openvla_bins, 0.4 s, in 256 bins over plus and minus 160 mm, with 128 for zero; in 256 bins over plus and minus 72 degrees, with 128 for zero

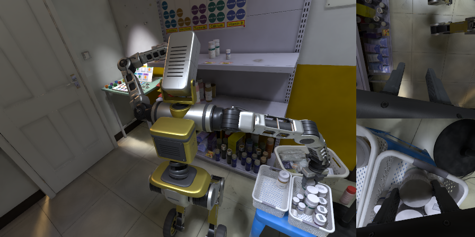R 749 369 955, 15 83 53, 99 -17 -2, 57. L 9 -221 1046, 16 83 53, -71 47 -53, 39. Base. Camera 1448, -15 -83 -53

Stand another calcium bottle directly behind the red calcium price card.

130 136 134 128 128 129 133 128 128 128 128 128 128 91 128 128 128
